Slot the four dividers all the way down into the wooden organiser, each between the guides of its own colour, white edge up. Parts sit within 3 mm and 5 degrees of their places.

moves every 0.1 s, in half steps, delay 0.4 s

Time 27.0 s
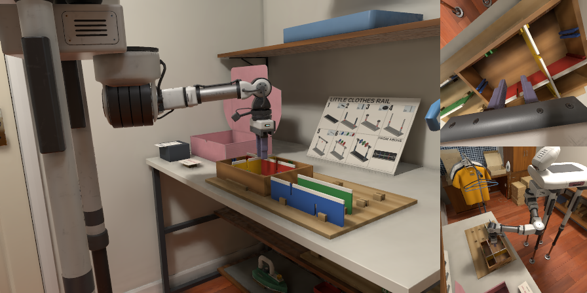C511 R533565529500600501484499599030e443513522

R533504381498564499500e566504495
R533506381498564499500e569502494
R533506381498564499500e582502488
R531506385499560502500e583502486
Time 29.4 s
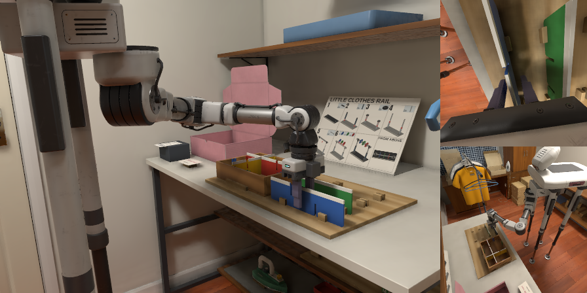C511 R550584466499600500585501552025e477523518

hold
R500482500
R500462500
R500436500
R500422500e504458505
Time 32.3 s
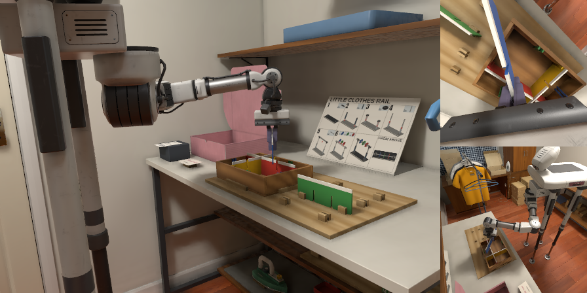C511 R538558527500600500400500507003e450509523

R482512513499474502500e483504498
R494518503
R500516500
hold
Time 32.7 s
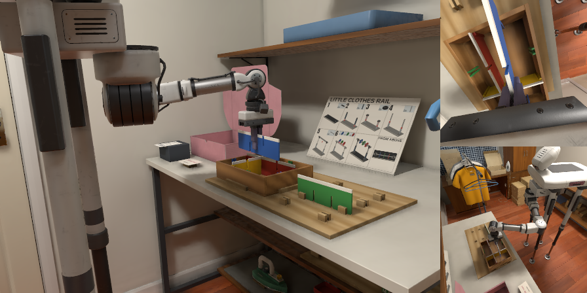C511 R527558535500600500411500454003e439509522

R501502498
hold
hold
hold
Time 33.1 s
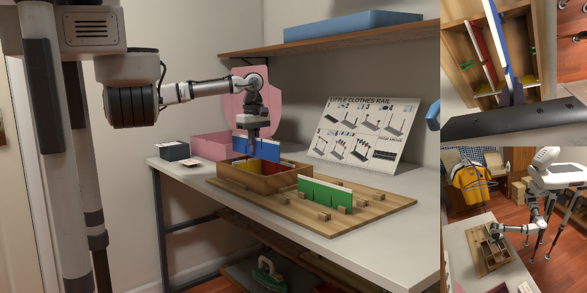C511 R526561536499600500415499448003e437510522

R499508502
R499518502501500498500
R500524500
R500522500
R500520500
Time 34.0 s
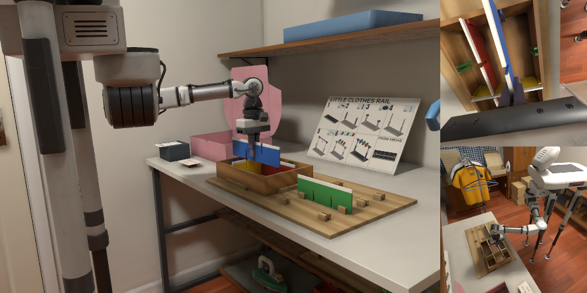C511 R526565536500600500415500448003e437513521

R500532500
R500538500e501512498
R500540500
R500538500
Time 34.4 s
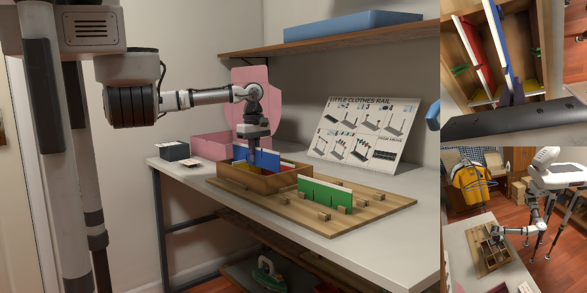C511 R526569536500600500415500448003e437515521

R500536500
R500524500
R500514500
R500506500
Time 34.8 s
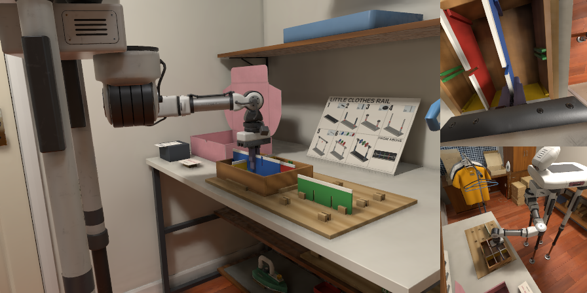C511 R526577536500600500415500448003e437518521

hold
hold
R500502500499500502519
hold
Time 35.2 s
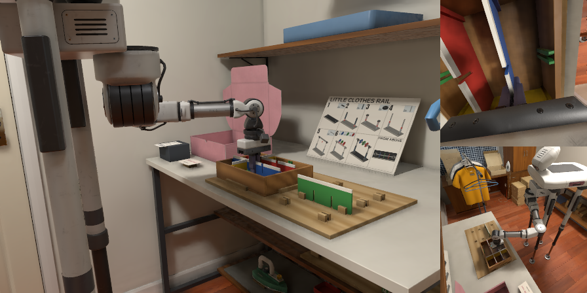C511 R526582536500600500415500448003e437522520

hold
hold
R500500500
hold
hold
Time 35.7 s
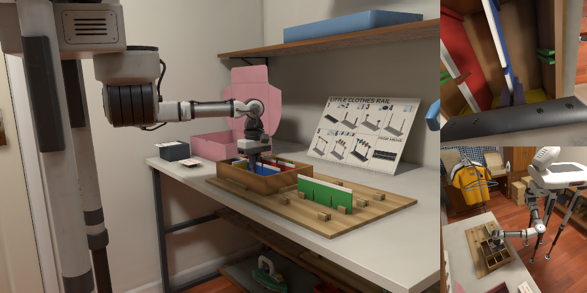C511 R526582536500600500415500448003e437521520

hold
R500478500500500500508
R500456500
R500434500e495462504
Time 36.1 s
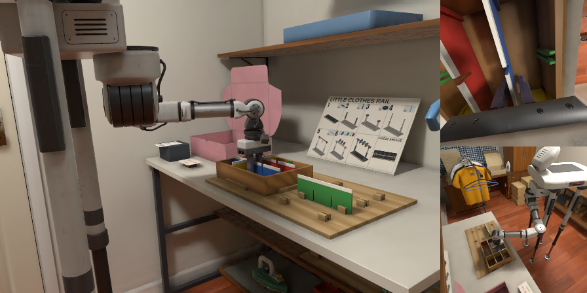C511 R526582536500600500415500448022e437522520

R502426496
R511438483
R526460462500500500500
R545482434
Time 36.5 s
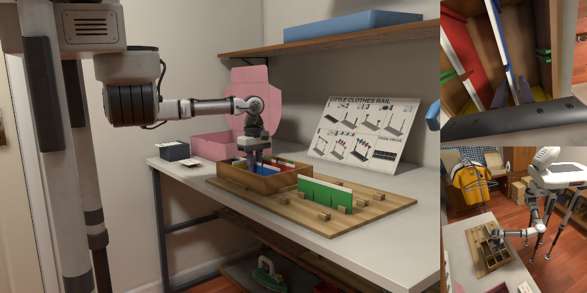C511 R526578536500600500415500448022e437520521

R561494413e552498505
R568502400e563498505
R568504400e572496503
R566506400
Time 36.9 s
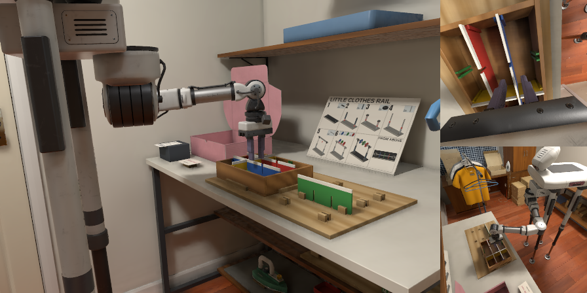C511 R528566532500600500415500448030e439514522

R569504399
R569506399e585508490
R568506400501500498500e587498486
R566508400
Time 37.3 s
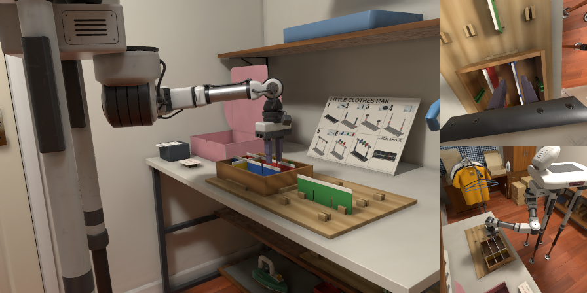C511 R541566513500600500415500448030e452513523

R564508403
R552504421
R537504445
R518502471
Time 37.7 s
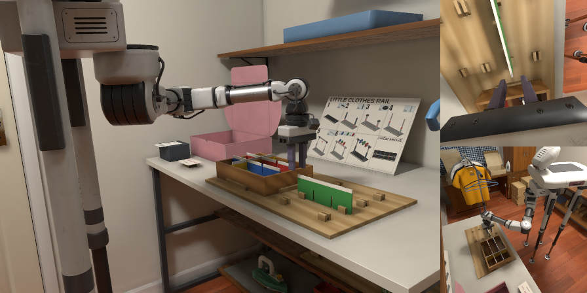C511 R555567493500600500415500448030e469514521

Re505494498
hold
hold
R499524502
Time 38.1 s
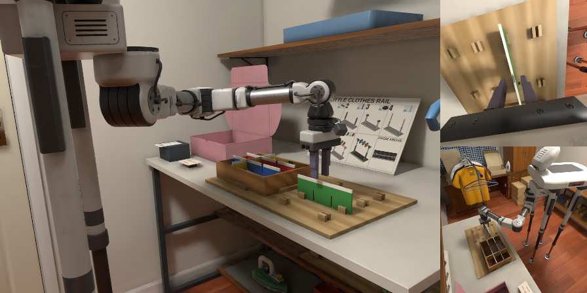C511 R565568476500600501415500448030e485515516

R499548502499500502500
R499564502
R500562500
R498548499e496520498
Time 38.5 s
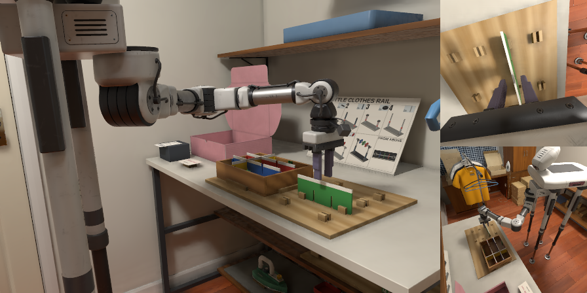C511 R566568475500600500415500448030e486514516

R498532499500500500470
R500516500
hold
hold
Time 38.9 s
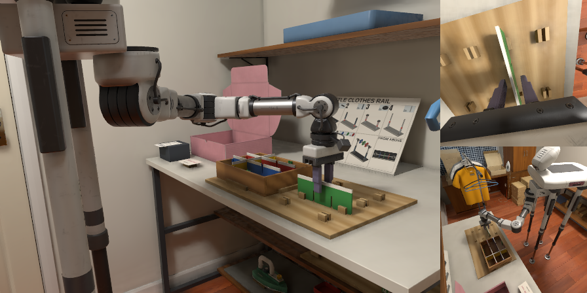C511 R566579476499600500415499448030e486521515

R500500500
hold
hold
hold
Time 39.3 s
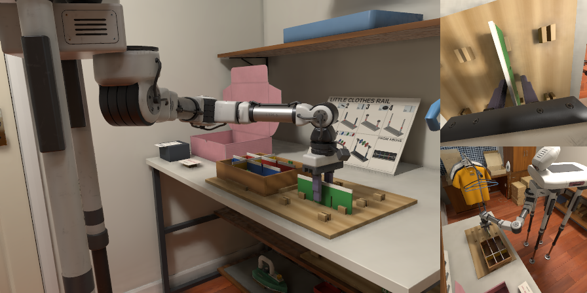C511 R566584475499600500415499448028e485522515

hold
R500482500
R500462500
R500438500
R500422500e502456505
R500414500
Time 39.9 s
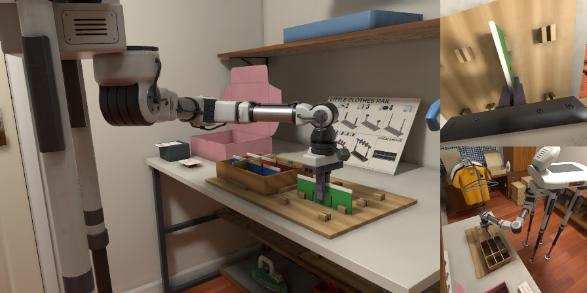C511 R566584475499600500415499448003e485522515

R498416504500502500500
R491430520500516500500
R479446543500534500500
R464472574500558500500e440484522
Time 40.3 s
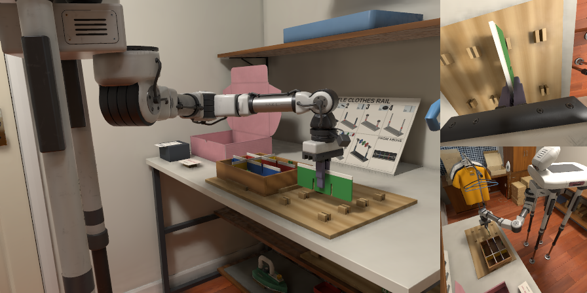C511 R566572475500600500415500448003e486517515

R451490598500578500500e423494524
R446502612500588500500e415502522
R444502611500590500500e418506517
R444506611502592501500e423506512
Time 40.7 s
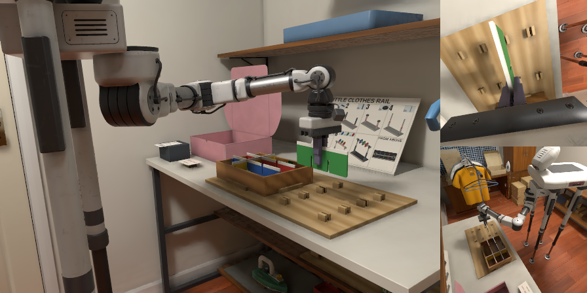C511 R564558479500600500409500458003e483510517

R444506611502592501500e432502508
R444506611502592501500e431500506
R446504607500588500500e442500502
R456504585500572500500e456500501
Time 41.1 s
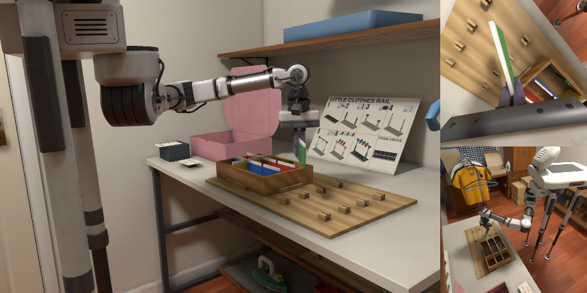C511 R554557500500600500401500514003e467510521

R470506559502552501500e470500500
R485514531502528501500e487506500
R496518511e496504500
Re500504500
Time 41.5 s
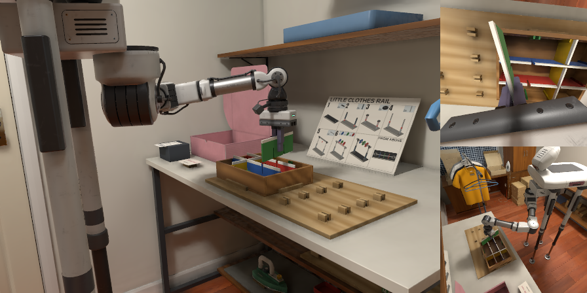C511 R544558520500600500424500565003e453511523

R501506498
hold
hold
R501510498
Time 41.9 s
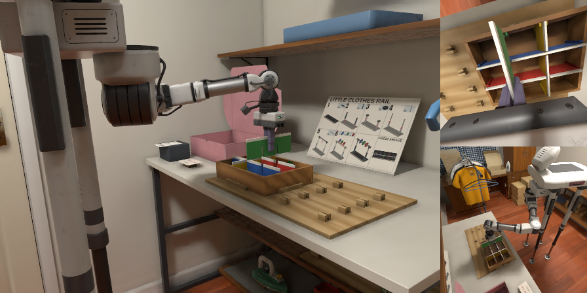C511 R538559531500600500448500585003e449511523

R500520496
R499524497
R498524499
R500522500
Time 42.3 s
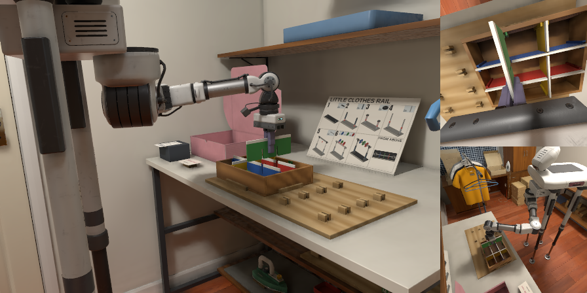C511 R538561531500600500448500585003e449511523

R500520500
R500520500
R500520500
R500526500
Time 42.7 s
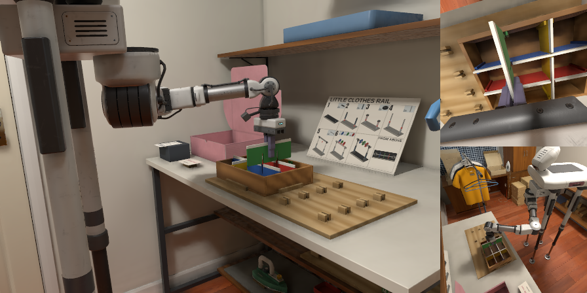C511 R538565530500600500448500585003e449514523

R501532498
R500538500
R501540498e499516497
R501540498e499514497
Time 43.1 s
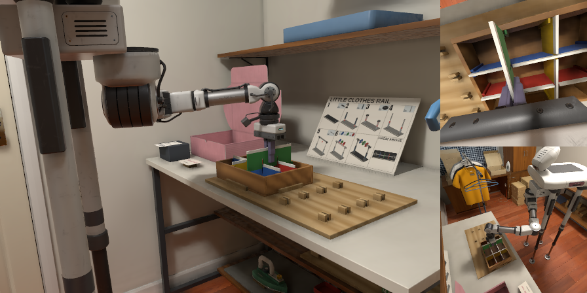C511 R538569530500600500448500585003e449516522

R501534498
R501526498
R501516498
R501508498
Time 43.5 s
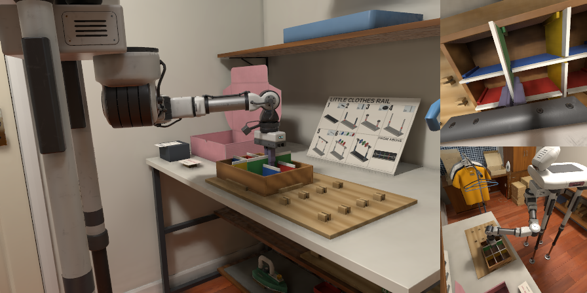C511 R538577531500600500448500585003e449520522

hold
hold
R501504498500500500519
R501502498
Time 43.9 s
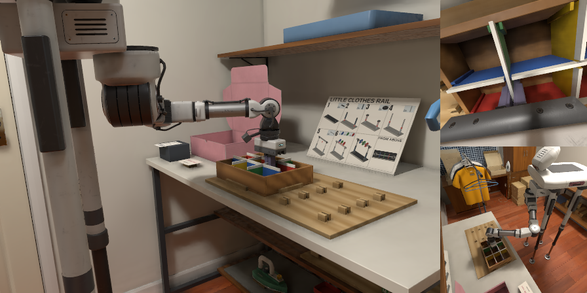C511 R538582531500600500448500585003e449522521

hold
R500500500
hold
hold
hold
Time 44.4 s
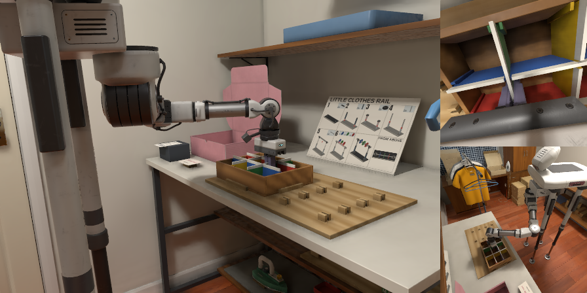C511 R538582530500600500448500585010e449522521

hold
R500478500500500500504
R500454500
R500432500
R498420499500500500540e497456505
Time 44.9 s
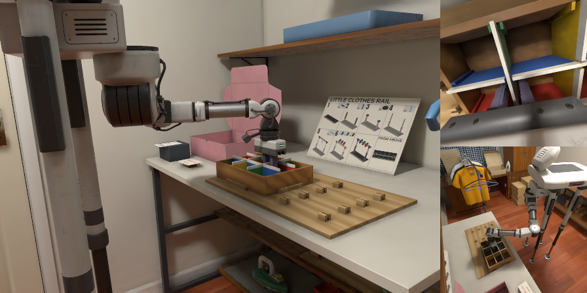C511 R538582530500600500448500585022e449522521

R496406495500500500540e497446505
R488400489500500500540e494450503
R478404479500500500540e481454501
R466414470500500500540
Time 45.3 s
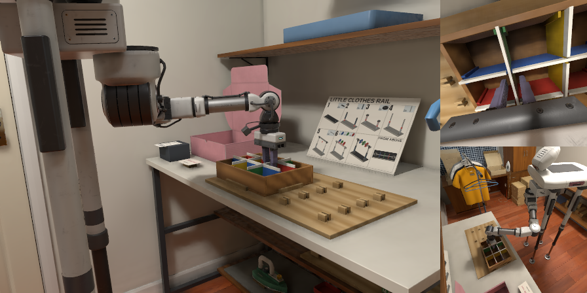C511 R538574530500600500448500585026e448519522

R458428464500500500527e463454496
R458444461e458444493
R467466468e467456493
R478480479e480478496
